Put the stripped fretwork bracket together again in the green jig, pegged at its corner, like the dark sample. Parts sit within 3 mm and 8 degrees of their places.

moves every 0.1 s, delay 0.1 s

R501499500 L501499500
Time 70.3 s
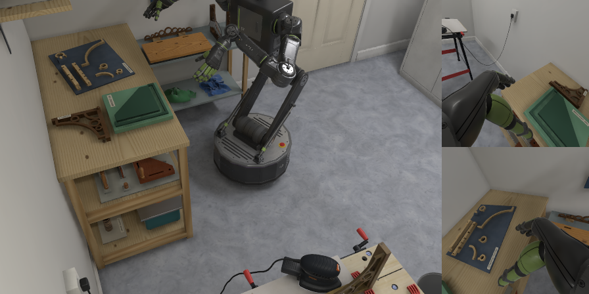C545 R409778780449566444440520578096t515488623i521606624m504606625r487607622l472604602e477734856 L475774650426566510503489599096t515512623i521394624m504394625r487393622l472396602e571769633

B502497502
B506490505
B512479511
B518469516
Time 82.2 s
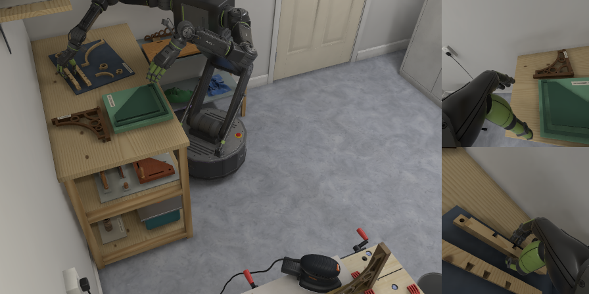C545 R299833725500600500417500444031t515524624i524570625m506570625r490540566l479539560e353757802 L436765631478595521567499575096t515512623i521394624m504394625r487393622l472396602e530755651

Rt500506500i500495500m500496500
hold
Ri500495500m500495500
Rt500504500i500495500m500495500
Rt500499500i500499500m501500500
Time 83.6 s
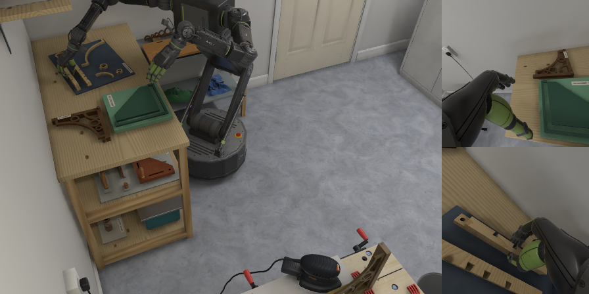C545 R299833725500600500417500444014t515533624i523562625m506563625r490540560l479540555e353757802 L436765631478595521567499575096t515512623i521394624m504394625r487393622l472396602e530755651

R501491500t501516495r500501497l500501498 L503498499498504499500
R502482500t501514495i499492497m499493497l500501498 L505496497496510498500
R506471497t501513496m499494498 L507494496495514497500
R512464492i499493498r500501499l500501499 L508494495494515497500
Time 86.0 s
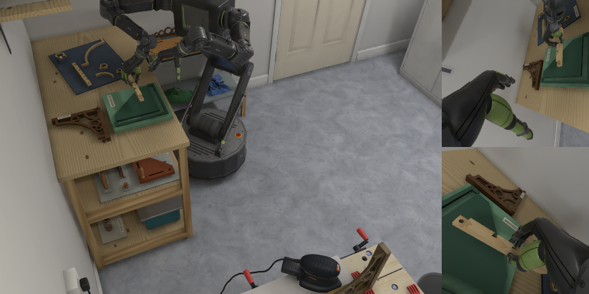C545 R396814680498600499409497458015t515532624i524562625m506563625r490543556l478542551e365747745 L446754611473593475588514455096t515512623i521394624m504394625r487393622l472396602e525751651

R553509492500502500500 L502497499496505502500
R550513493500502500500t501511497
R536518496t501512497m500495499
R520519499
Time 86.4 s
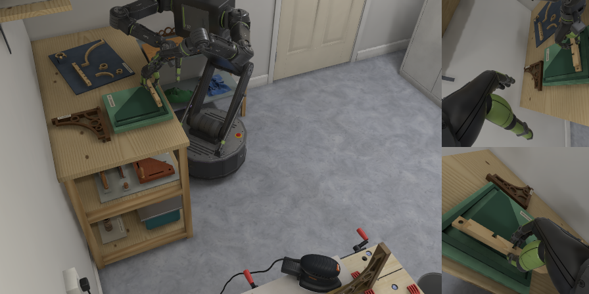C545 R418819676497600499408497461016t515532624i524562625m506563625r490543556l478542551e379752728 L446754610469591473585514449096t515512623i521394624m504394625r487393622l472396602e525752651

R507513501m500495498
R501504502499500499500t501511497
Rt501510497i499495498m500496498
Rt501509498
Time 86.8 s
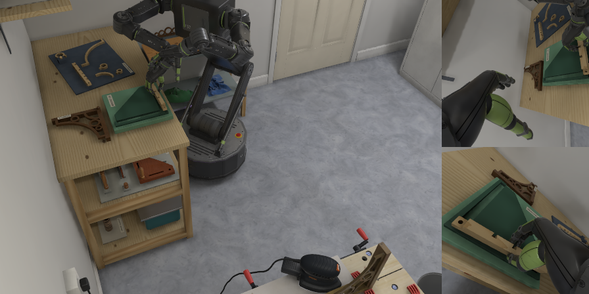C545 R421824676498600499408497461015t515532624i524562625m507562625r490543556l478542551e383756724 L446754610469591473585514449096t515512623i521394624m504394625r487393622l472396602e525752651

Rt501508498
Rt501509498
R499499501t502511497 L499499502
R498499502 L498499503
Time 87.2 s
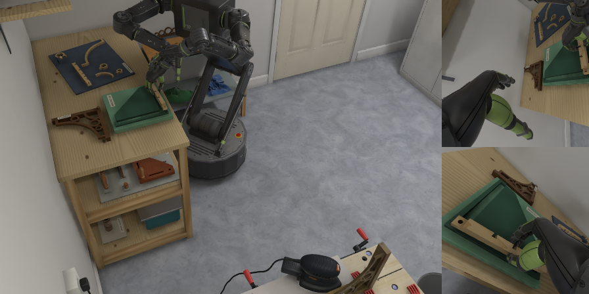C545 R421824676498600499408497461016t515531624i523562625m507563625r490543556l478542551e383756724 L446754610469591473585514449096t515512623i521394624m504394625r487393622l472396602e525752651

R498499502
hold
hold
R499501500501502499500
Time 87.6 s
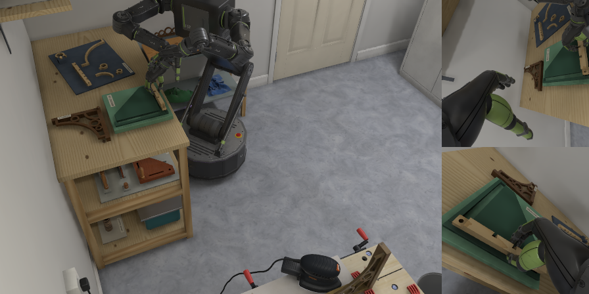C545 R421824676498600499408498461016t515531624i524562625m507563625r490543556l478542551e383756725 L446754611469591473585514449096t515512623i521394624m504394625r487393622l472396602e525752651

R498504500501503497500
R498504500501502497500
R498502501500501499500
R498501501
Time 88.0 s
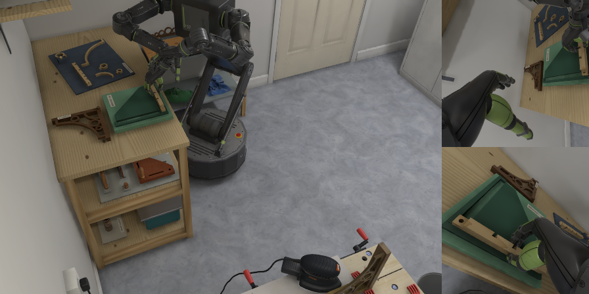C545 R420825675501600501407501463016t515532624i524562625m507563625r490543556l478542551e382757725 L446754611469591473585514450096t515512623i521394624m504394625r487393622l472396602e525752651

R498501501 L500498502
R498501501
R499501501
R500501501
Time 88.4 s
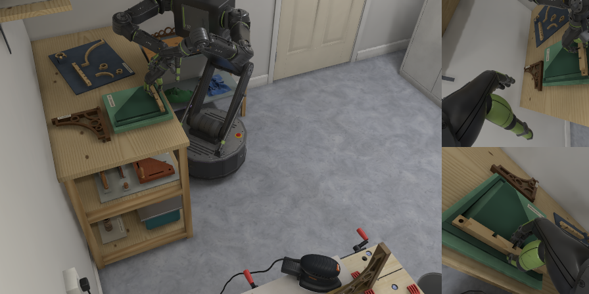C545 R420826675501600500407501464016t515531624i524562625m507563625r490543556l478542551e382758725 L446754611469591473585514450096t515512623i521394624m504394625r487393622l472396602e525752651

hold
hold
hold
R500502502
R500505502500500499500e500501500
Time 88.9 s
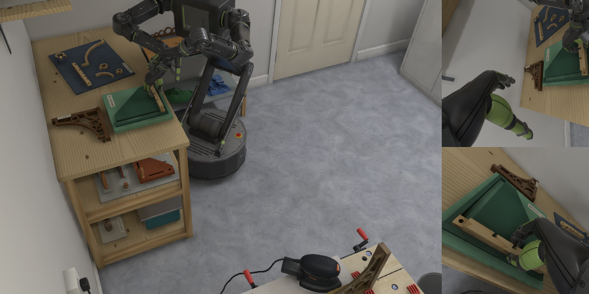C545 R420827675501600500407501464016t515531624i524562625m507563625r490543556l478542551e382758725 L446754611469591473585514450096t515512623i521394624m504394625r487393622l472396602e525752651

hold
hold
Rt501512496m499495498
hold
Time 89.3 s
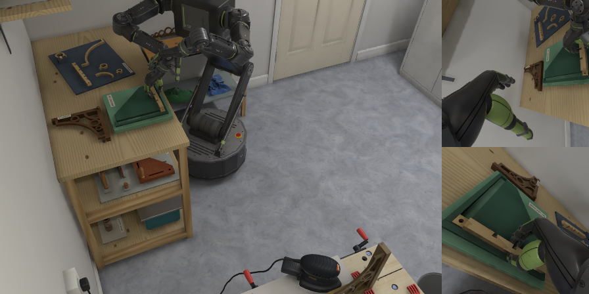C545 R420828675501600500407501464016t515531624i523562625m507563625r490543556l478542551e382758725 L446754611469591473585514449096t515512623i521394624m504394625r487393622l472396602e525752651

Rt501509497i500496499m499496499
R499500501t500503500i500498500m500499500
Rt500499500i500501500m501501500
Rt500497500i500504500m501503500
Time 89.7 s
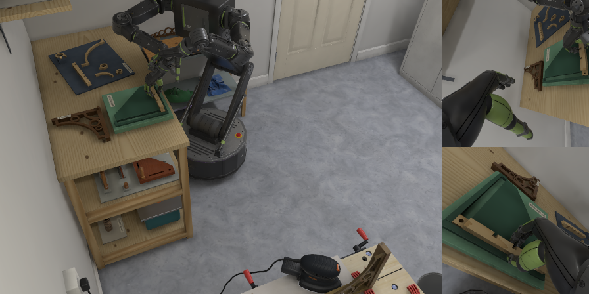C545 R420828675501600500407501464016t515531624i524562625m506563625r490543556l478542551e382758725 L446754611469591473585514450096t515512623i521394624m504394625r487393622l472396602e525752651

R500500501t500497500i500505500m501504500
hold
Rm500503500
Ri500503501
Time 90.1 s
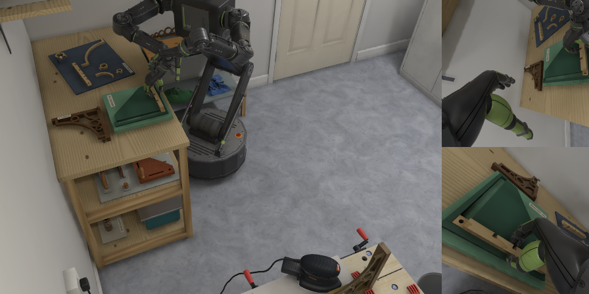C545 R420828675501600500407501464023t515527625i523565625m507566625r490543556l478542551e382758725 L446754611469591473585514450096t515512623i521394624m504394625r487393622l472396602e525752651

Rm500502500
Ri500503501m500501500
Rm500499500
Ri500504500
hold
R499499501t501497500i501507501m500502501r500499502l500499501
R499492501i501507501r500497503l501498503
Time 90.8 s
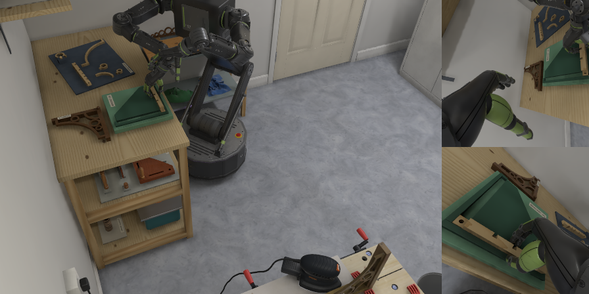C545 R420828675501600500407501464025t515527625i523567624m507566625r490543556l478542551e382758725 L446754611469591473585514449096t515512623i521394624m504394625r487393622l472396602e525752651

R497484501t500497500i501507501m499503501r500498506l501498506
R488475501499500500500i500501500r500500505l501499504
R476470501497499500500i500497500r500500503
R463472502494498502500r500500502l500500502e475479525
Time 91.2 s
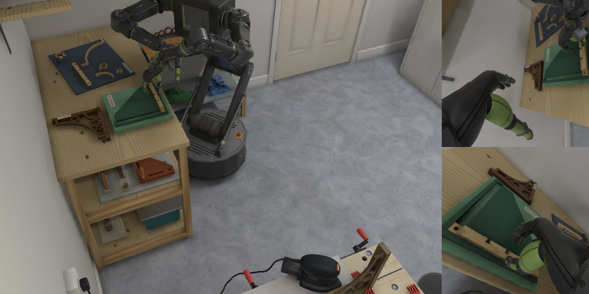C545 R416821675501600499407501463032t515524625i524573626m506569626r490541562l479540556e380755727 L446754611469591473585514449096t515512623i521394624m504394625r487393622l472396602e525752651

R454477503490498503500r500500502
R450482505487498505500r500500502
R451487507485498507500r500500502l500500502
R453491508484498509500
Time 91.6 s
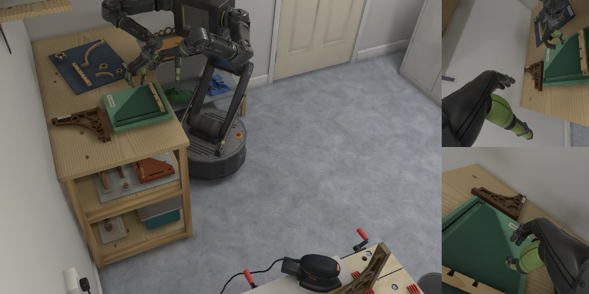C545 R397812676496599484408490461031t515524625i524570626m506569626r490541564l478540558e368748740 L445754611469591473585514449096t515512623i521394624m504394625r487393622l472396602e525752651

R453492510484498510500e478500540
R451492512488499511500r500499501l501499501e481498540
R450492514492499510500e484499540
R449494516497499509500e486499541
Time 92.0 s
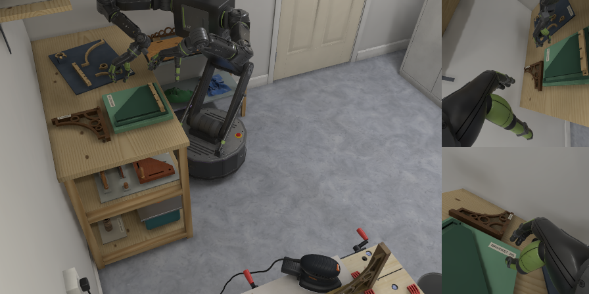C545 R375808679482592465413468463031t515524625i524570626m506569626r490540566l479539560e358748758 L446754611469591473585514449096t515512623i521394624m504394625r487393622l472396602e525752651

R450495518501499507500e489498541
R451498521503499506500e492500540
R452498524503499506500e494501541
R454501528504498506500e496504543
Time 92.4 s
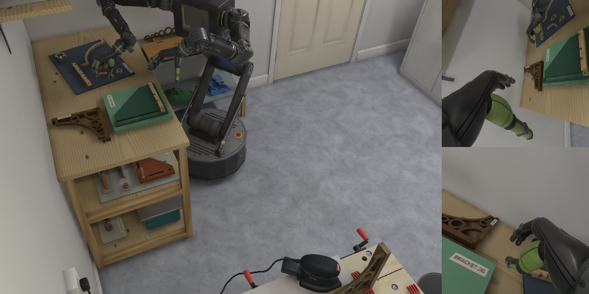C545 R353807687473590465417460461031t515524625i524570626m506569626r490540566l479539560e353748776 L445753611469591473585514449096t515512623i521394624m504394625r487393622l472396602e525752651

R457503530504498505500e498509545
R458504532507499501500e501511542
R460506533511499497500
R465505532513498492500
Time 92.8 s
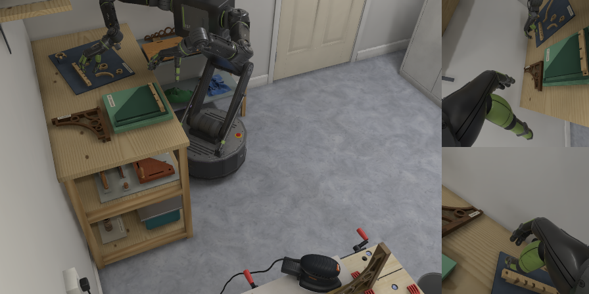C545 R334809701471592474420461455031t515524625i524570626m506569626r490540566l479539560e353751795 L445754611469591472585514450096t515512623i521394624m504394625r487393622l472396602e525752651

R469506531514498489500
R472507532513498487500
R473510534512498486500
R474518536509498488500
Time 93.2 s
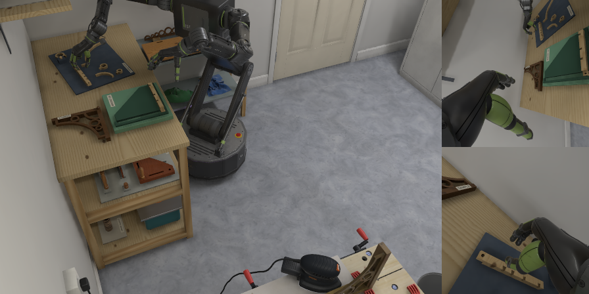C545 R321813716488599491416485447031t515524625i524570626m506569626r490540566l479539560e355752807 L445753611469591472585514449096t515512623i521394624m504394625r487393622l472396602e525752651

R478525535506497491500
R485530527504498495500
R492528517502499498500
R498517508
